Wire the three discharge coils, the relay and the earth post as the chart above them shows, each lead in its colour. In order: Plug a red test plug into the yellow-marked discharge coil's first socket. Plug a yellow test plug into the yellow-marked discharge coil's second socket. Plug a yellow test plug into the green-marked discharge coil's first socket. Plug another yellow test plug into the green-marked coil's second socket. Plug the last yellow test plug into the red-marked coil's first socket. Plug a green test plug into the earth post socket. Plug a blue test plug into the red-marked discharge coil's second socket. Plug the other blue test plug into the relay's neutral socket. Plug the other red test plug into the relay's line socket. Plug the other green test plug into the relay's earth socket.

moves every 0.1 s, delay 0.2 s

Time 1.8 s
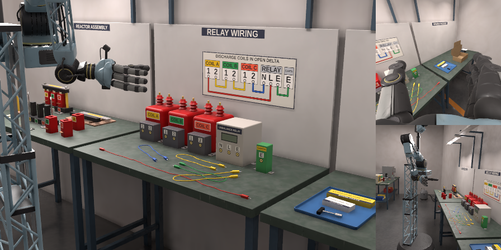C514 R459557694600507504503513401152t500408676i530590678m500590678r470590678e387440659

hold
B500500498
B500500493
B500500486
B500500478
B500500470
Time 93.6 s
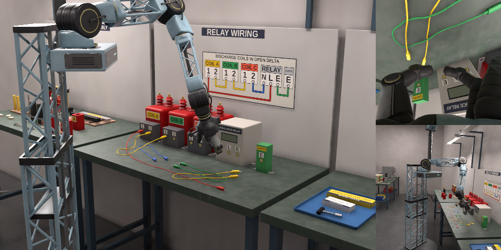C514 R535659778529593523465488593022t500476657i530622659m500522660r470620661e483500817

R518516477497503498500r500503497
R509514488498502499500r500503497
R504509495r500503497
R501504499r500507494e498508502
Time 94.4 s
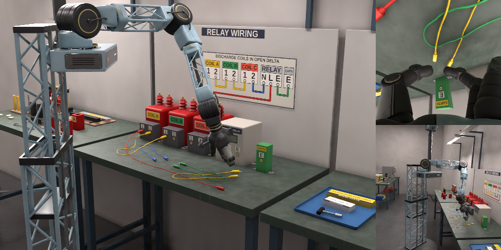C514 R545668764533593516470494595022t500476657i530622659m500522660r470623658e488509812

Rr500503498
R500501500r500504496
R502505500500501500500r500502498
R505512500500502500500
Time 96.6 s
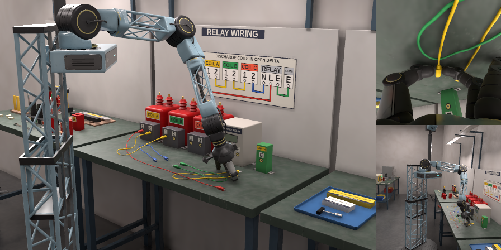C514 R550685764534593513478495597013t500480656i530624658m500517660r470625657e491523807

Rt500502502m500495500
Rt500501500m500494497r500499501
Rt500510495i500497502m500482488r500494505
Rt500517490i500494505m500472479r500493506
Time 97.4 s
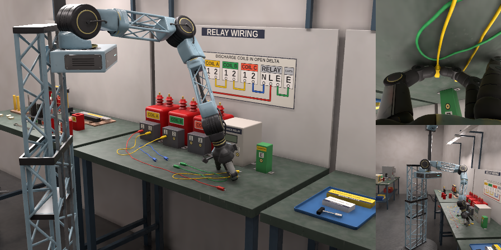C514 R550686765534593515478493597006t500482656i530620661m500512659r470616664e492523806

Rr500492505
R501505499i500489508r500492505
hold
Ri500490507m500467474r500494503
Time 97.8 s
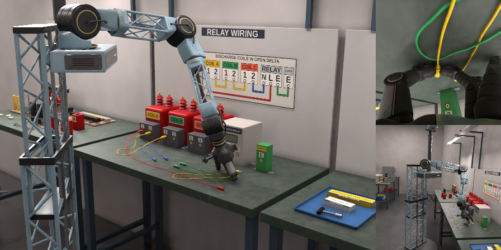C514 R550685765533593515478492597006t500483656i530620661m500512660r470606671e492523806

R501502499498500499500i500492506
R500499499r500496502
R497491499499500499500r500495502
R493482501500499500500
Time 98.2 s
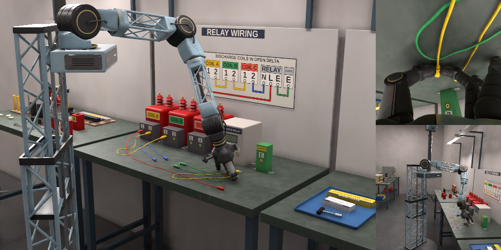C514 R550685765533593515478492597006t500483657i530619662m500512660r470600674e492523806

R485472503501499500500i500492506r500496502
R476465506502498501500t500518488i500492505m500469476r500497501
R465460510503497501500t500516490i500492505m500472479
R457459512503497501500t500518488m500469476e481466521
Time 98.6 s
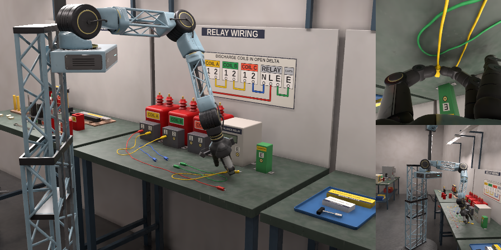C514 R546677765533593516477491597006t500483657i530611668m500512660r470596676e491517808

R450463514504496501500t500520487i500495503m500467473e478468523
R446468516504496502500i500496502e479473519
R442478518505495502500r500501500e480481518
R440486520506495502500i500498501e480490518
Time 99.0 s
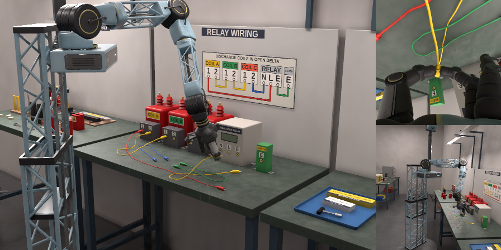C514 R528661771531592522473486595006t500483657i530603673m500512660r470594676e484503816

R438493523507494503500i500498501e481499517
R437497526507494503500e480504517
R438499528507493503500e480505517
R438500530507493503500e480506516
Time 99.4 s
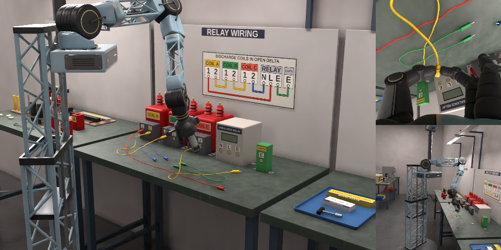C514 R500655781526591533466477591006t500483657i530599675m500512660r470595676e473498826

R441500533508492504500e480505516
R443500537508492504500e480505514
R448500542509492505500e479503514
R452500545510491505500t500519488i500498501m500468475r500499500
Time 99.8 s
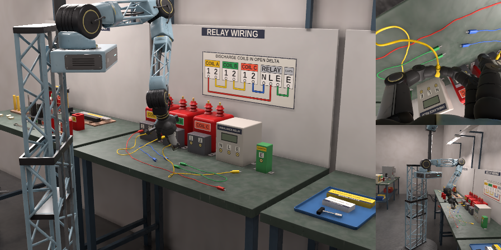C514 R478655792519589542459468585006t500483657i530599675m500512660r470595676e466500831

R459501551510490506500
R466500556510489506500t500520487m500467473
R477500561510489507500i500499500r500501500e491491504
R487500563510489508500e495491502
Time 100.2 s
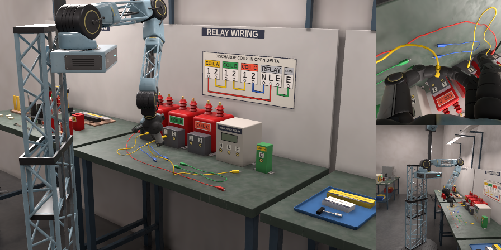C514 R459655812507583555452455575006t500483657i530598675m500512660r470594677e458500837

R500503563510490508500e502493499
R510507562509490508500i500498501e509500495
R519513558508491507500e514508493
R525519554506492506500e516517492
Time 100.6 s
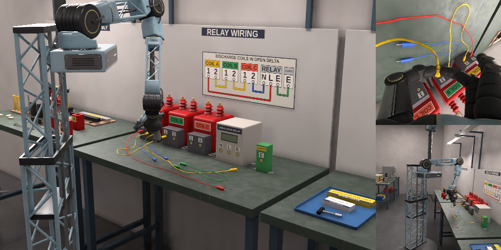C514 R455656841489574566447439559006t500483657i530597676m500512660r470595676e455497838

R527525546505494505500e515526493
R527526538504495504500e511528495
R523523528e508526496
R519519521
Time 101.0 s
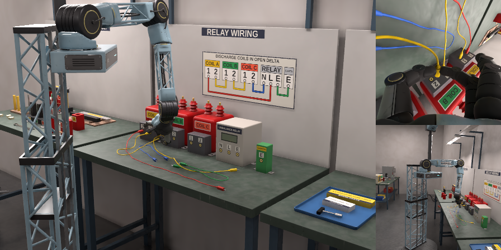C514 R464665861477568570447431549006t500483657i530595677m500512660r470595676e461506835

R513513513500500500500
R508507507
Rt500519488i500499500m500468475r500499500
Rt500516490i500497501m500472479r500496501
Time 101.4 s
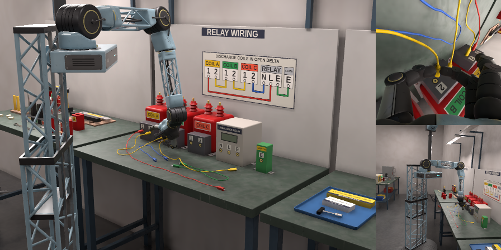C514 R470671867475567570447430548006t500483657i530595677m500512660r470595676e462512834

R501500500t500512493i500494502m500477484r500494502
Rt500509495m500482488r500494502
R500500500i500498501m500483489r500499501
Rt500509495i500502499r500503499
